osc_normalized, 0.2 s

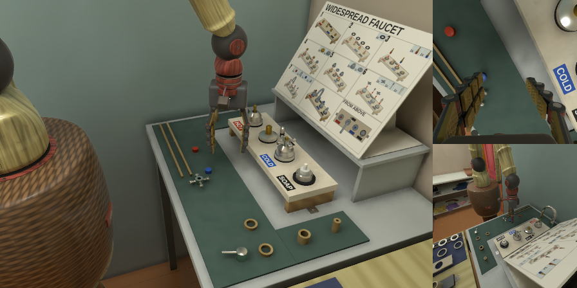R 500 163 92, 0 1 -100, 97 -23 0, 71. Camera 398 -597 599, 8 83 -55, 100 -10 -1

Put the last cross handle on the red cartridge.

[-0.144, -0.072, -0.062, 0.001, -0.002, 0.233, -0.07]
